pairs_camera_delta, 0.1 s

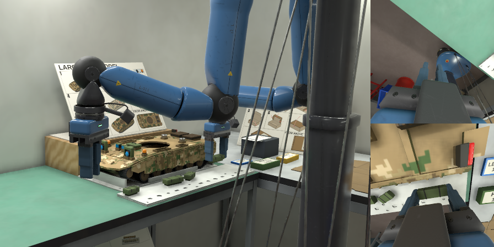R 111 116 1698, -3 99 17, 67 -10 73, 70. L -217 109 1079, -3 99 17, 31 -15 94, 22. Base. Camera 444, 3 -99 -16

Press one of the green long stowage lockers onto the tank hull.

R: position x=-30 y=-46 z=-5 rotation rx=-0.1 ry=+0.0 rz=+0.0 grip=-10 | L: position x=+0 y=+0 z=+0 | base forward=+0 left=+0 turn_left=+0.0
